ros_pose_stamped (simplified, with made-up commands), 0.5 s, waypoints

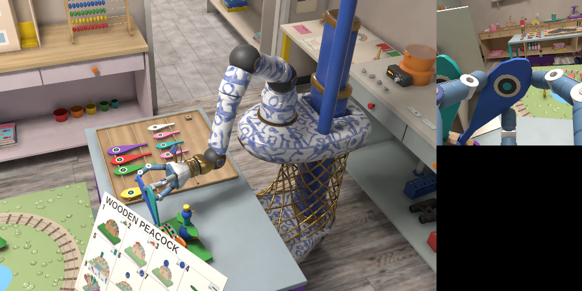R 662 307 164, 97 22 -2, 16 -76 -63, 50, tips 0 -35 146, 30 17 146, -26 15 146. Base. Camera 835 1339 1140, -29 -73 -62, -94 35 2
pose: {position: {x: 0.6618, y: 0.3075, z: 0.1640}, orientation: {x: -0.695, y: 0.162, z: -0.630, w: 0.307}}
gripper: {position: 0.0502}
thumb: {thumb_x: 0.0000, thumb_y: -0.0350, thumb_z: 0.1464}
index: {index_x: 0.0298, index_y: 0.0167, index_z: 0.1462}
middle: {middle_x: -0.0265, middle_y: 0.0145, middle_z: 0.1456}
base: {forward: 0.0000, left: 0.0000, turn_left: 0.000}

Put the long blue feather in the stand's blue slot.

pose: {position: {x: 0.6610, y: 0.3120, z: 0.1593}, orientation: {x: -0.695, y: 0.162, z: -0.630, w: 0.307}}
gripper: {position: 0.0357}
thumb: {thumb_x: 0.0000, thumb_y: -0.0281, thumb_z: 0.1447}
index: {index_x: 0.0236, index_y: 0.0094, index_z: 0.1440}
middle: {middle_x: -0.0249, middle_y: 0.0129, middle_z: 0.1449}
